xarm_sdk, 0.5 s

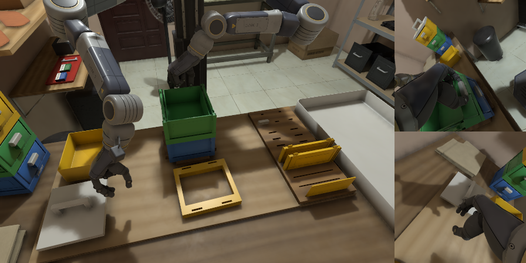R 629 -327 105, 15 22 -97, 9 -98 -20, 34, tips 15 22 124, 24 71 126, 6 71 126, -10 40 66, -21 39 59. L 323 -104 191, 10 0 -99, 2 100 0, 25, tips 15 -19 124, 16 -72 125, 7 -45 63, -10 -43 56, -22 -42 51. Base. Camera 980 -164 627, -70 12 -70, 19 98 -2
right.set_servo_cartesian([629.3, -326.6, 104.9, -168.0, -9.4, 3.0])
right.set_gripper_position(300)
right.move_thumb(14.8, 22.2, 124.0)
right.move_index(24.1, 71.1, 125.7)
right.move_middle(6.4, 71.2, 125.8)
right.move_ring(-9.7, 40.0, 65.6)
right.move_little(-21.4, 39.0, 59.4)
left.set_servo_cartesian([322.9, -104.5, 191.5, 179.9, 5.9, 179.1])
left.set_gripper_position(217)
left.move_thumb(15.1, -18.8, 124.5)
left.move_index(15.6, -71.8, 124.9)
left.move_middle(6.6, -44.9, 63.1)
left.move_ring(-10.0, -43.1, 55.8)
left.move_little(-21.8, -41.9, 51.2)
base.move(0.0, 0.0, 0.0)

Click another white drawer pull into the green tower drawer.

right.set_servo_cartesian([629.5, -326.4, 104.8, -168.0, -9.3, 3.0])
right.set_gripper_position(305)
right.move_thumb(14.7, 22.2, 123.9)
right.move_index(24.1, 70.8, 125.7)
right.move_middle(6.2, 70.9, 125.7)
right.move_little(-21.7, 39.3, 58.9)
left.set_servo_cartesian([324.1, -104.5, 184.5, 179.8, 5.9, 179.1])
left.set_gripper_position(86)
left.move_thumb(16.6, -42.2, 118.6)
left.move_index(17.9, -51.0, 119.0)
left.move_middle(6.7, -45.0, 63.1)
left.move_ring(-10.1, -43.4, 55.6)
left.move_little(-21.5, -41.8, 51.2)
base.move(0.0, 0.1, 0.0)
